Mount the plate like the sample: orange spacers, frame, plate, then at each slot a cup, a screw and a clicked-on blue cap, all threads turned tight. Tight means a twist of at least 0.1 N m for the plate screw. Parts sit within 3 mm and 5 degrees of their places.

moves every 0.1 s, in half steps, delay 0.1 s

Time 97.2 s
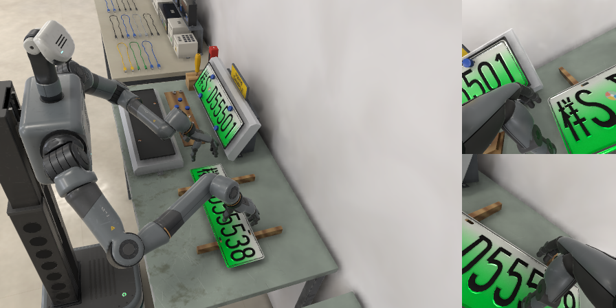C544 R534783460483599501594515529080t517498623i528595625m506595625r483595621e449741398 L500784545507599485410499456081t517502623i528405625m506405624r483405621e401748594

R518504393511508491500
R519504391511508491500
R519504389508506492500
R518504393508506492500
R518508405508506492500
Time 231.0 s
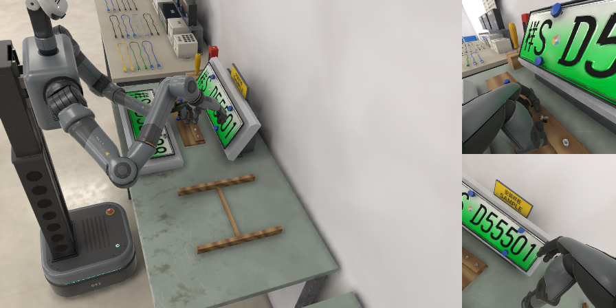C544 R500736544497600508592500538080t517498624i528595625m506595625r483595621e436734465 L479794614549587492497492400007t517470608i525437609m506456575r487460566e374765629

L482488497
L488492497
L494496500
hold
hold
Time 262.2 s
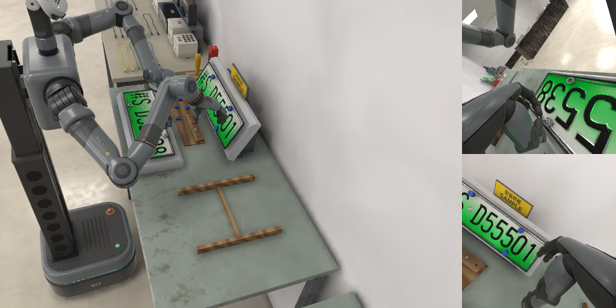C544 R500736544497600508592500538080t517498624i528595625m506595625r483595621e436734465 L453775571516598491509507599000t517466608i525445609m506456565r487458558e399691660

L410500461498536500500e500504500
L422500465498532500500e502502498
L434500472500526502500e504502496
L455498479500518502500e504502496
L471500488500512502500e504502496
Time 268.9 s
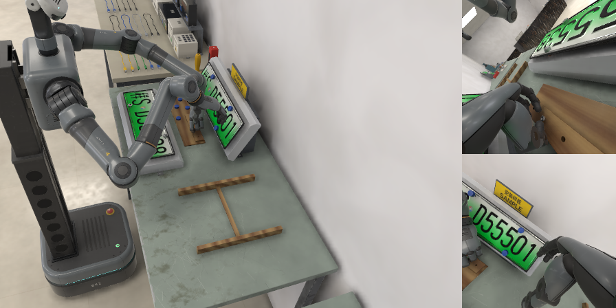C544 R500736544497600508592500538080t517498624i528595625m506595625r483595621e436734465 L489796599515598492507507599007t517470608i525437609m506456574r487460567e407716647

hold
L500500500
Lt500499500i500502500
Lt500497500i500505500
hold
Lt500497500i500505500
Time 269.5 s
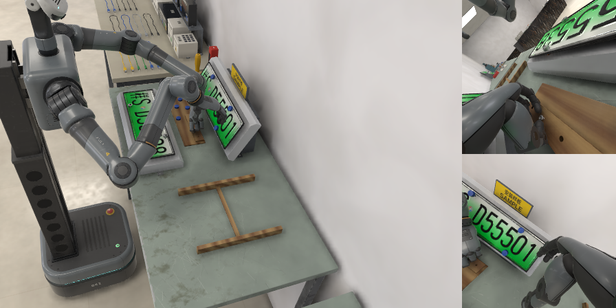C544 R500736544497600508592500538080t517498624i528595625m506595625r483595621e436734465 L489796599515598492507507599004t517469608i525440609m506456574r487460567e407717646

Lt500497500i500505500
Lt500497500i500505500
Lt500497500i500505500
Lt500500499i500501499
Lt501497498i500502498m500500498r500500498
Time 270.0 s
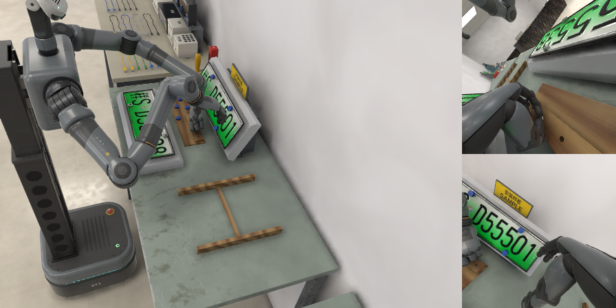C544 R500736544497600508592500538080t517498624i528595625m506595625r483595621e436734465 L489796599516598492507507599000t517466608i525445609m506456574r487460567e407717646

Li500502498m500500497r500500497
Lt501496498i500504498m500500497
Lm500500497r500500497
Lm500500497r500500497
Lm500500497
Lm500500497r500500497
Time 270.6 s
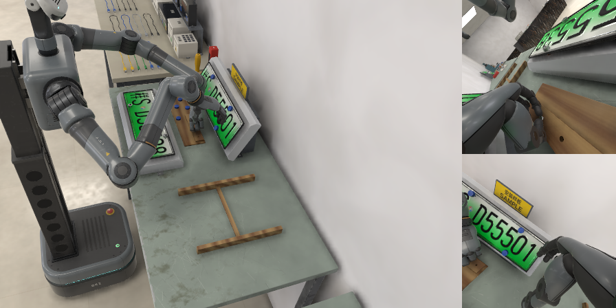C544 R500736544497600508592500538080t517498624i528595625m506595625r483595621e436734465 L488796599515598492507507599000t517466607i525446608m506456570r487459562e407717646

L500500500
L500492500m500500497r500499498e500490502
L500482500e500484506
L500478500e498484508
L496478500e495486512
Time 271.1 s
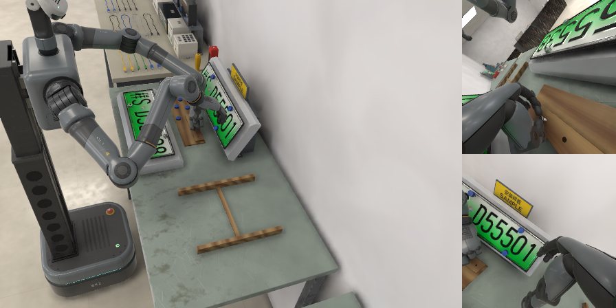C544 R500736544497600508592500538080t517498624i528595625m506595625r483595621e436734465 L489794599516598492507507599000t517466607i525446609m506456566r487459559e408715647

L488472495e489480521
L476464493e484472531
L469450490e478462539
L462440492e476456541
L444442501498504502500e465454548
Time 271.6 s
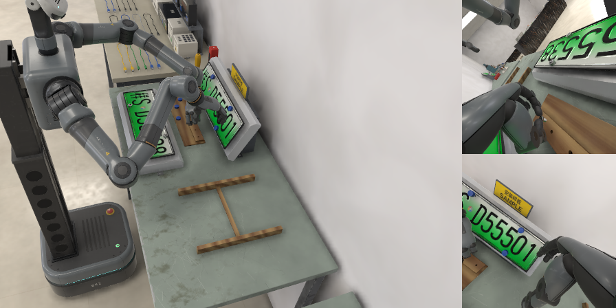C544 R500736544497600508592500538080t517498624i528595625m506595625r483595621e436734464 L483784598516598492507507600000t517466607i525446609m506456565r487459559e404708654

L425452512498508502500
L408474523498510502500
L402490530500514500500
L400500534500516502500e435484548
L400500534500514502500e429482542
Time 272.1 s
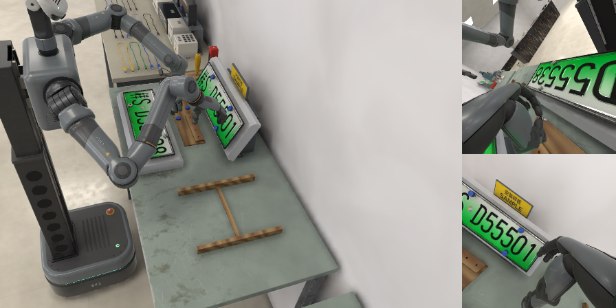C544 R500736544497600508592500538080t517498624i528595625m506595625r483595621e436734465 L461775603516598490516507598000t517466607i525446609m506456565r487459559e390699668

L400502532498514502500e430484538
L400502532498516502500e428480532
L400502534500516502500
L400502534500514502500
L400500534500514500500
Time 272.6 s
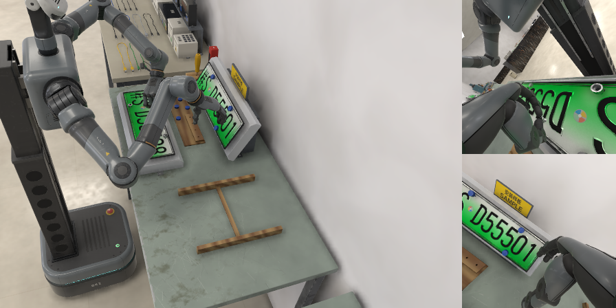C544 R500736544497600508592500538080t517498624i528595625m506595625r483595621e436734465 L434775612514598488529508596000t517466607i525446609m506456565r487459559e371693678

L402500532500514500500
L412500529500514502500
L428500524500512502500
L451502517500508502500
L471502510500504502500
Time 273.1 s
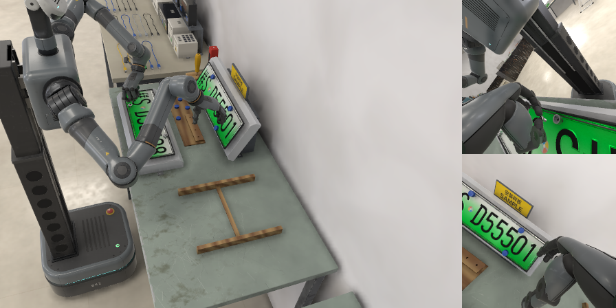C544 R500736544497600508592500538080t517498624i528595625m506595625r483595621e436734465 L411775619513598487539507592000t517466607i525446609m506456565r487459559e350689681

L486500505
L496500502
hold
hold
hold
L500512500506500498500
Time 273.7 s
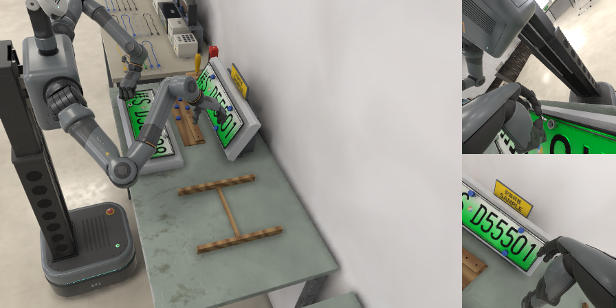C544 R500736544497600508592500538080t517498624i528595625m506595625r483595621e436734465 L409776620512598486540508591000t517466607i525446609m506456565r487459559e347688681

L502524500510500497500
L502526500510500497500e512502501
L502522500508500498500
L500516498506500498500
L500510498
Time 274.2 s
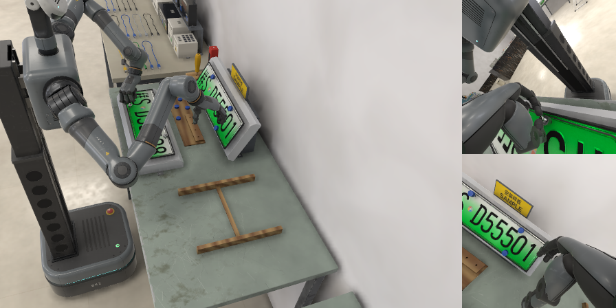C544 R500736544497600508592500538080t517498624i528595625m506595625r483595621e436734464 L409780621513599493540501592000t517466607i525446609m506456565r487459559e350689682

L500506498
L500508500
L500508500
L500506500
hold
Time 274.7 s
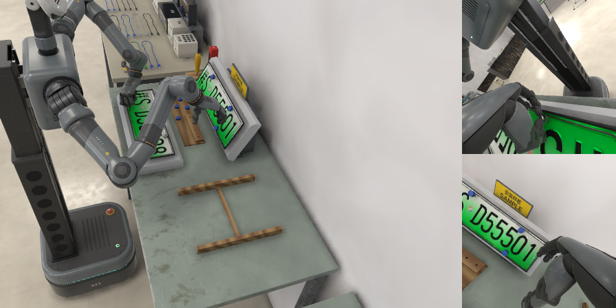C544 R500736544497600508592500538080t517498624i528595625m506595625r483595621e436734464 L409783620514599495540499592000t517466607i525446609m506456565r487459559e351690682

L500502500
hold
hold
Lt501497499i500503499r500499499
Lt500499500i500501500r500500499
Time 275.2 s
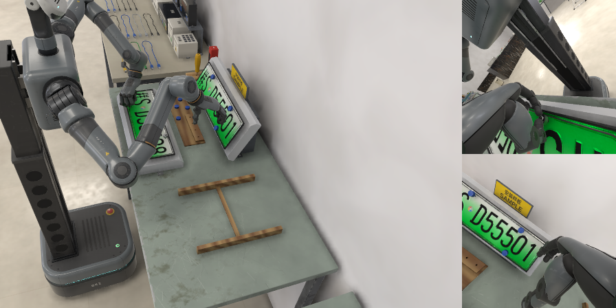C544 R500736544497600508592500538080t517498624i528595625m506595625r483595621e436734465 L409784620514599495540499592000t517466607i525446608m506456565r487459559e351690682

Lt500501500i500499500r500501500
Lt500502500i500498500r500501501
Lt500503500i500497500
Lt500504500i500497500
Lt500506500i501493500m500500502r500500501
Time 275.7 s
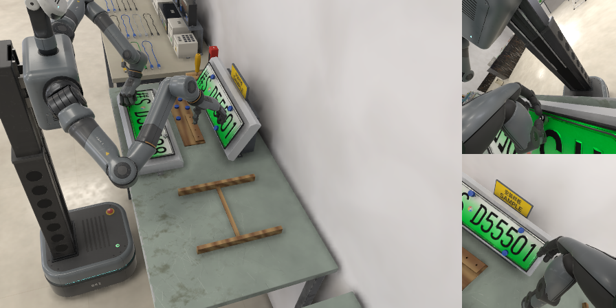C544 R500736544497600508592500538080t517498624i528595625m506595625r483595621e436734465 L409784620514599495540499592001t517467607i525444608m506456565r487459559e351690682

Li501492501m500500505r500500504
Lt500504501i500495501m500500506r500501506
Lt500501501m500500506
Lt500498500m500500505r500500504
Lt500497500r500500502
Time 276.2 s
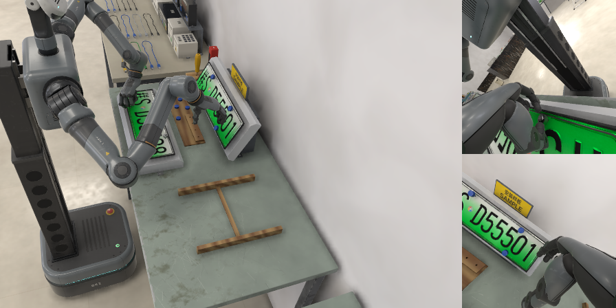C544 R500736544497600508592500538080t517498624i528595625m506595625r483595621e436734465 L409784620514599495540499592010t517473607i525437609m506456570r487460564e351690682

hold
hold
L500490500
L498484500
L498488500
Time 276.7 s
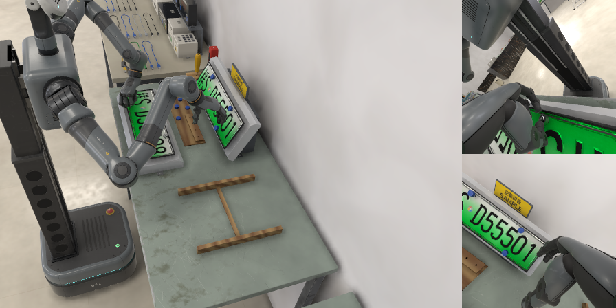C544 R500736544497600508592500538080t517498624i528595625m506595625r483595621e436734464 L409783620514599495540499592007t517470608i525437609m506456574r487460566e351690682

hold
hold
hold
L502500500
Le492522502
Le484532503
